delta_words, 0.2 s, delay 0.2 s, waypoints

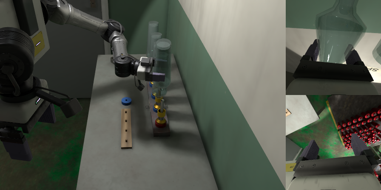R -209 375 382, 0 100 0, -15 0 -99, 94. L 95 571 968, 99 1 -17, 16 -22 96, 73. Base. Camera 915, 1 59 81, 100 -2 0

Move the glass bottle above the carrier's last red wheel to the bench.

R right 0 L left 26 up 4 near 51 tipaway 38 cw 9 tipright 10 close 10 B500500500
